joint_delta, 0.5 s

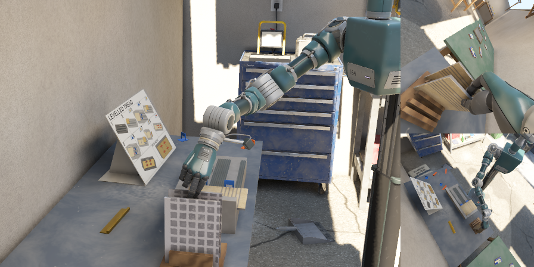R joints 57 -1 -59 52 40 -50 -23, 696 129 202, 30 -17 -94, 49 87 0, 1, tips 15 40 124, 18 56 125, 7 56 125, -10 40 62, -21 39 56. Torso joints 874. Base. Camera 1114 1320 809, -32 -89 -32, -94 34 1

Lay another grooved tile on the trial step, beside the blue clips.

R505504501516496485507499t507541475i502480491m497478488r500501496l500501497 B500500500
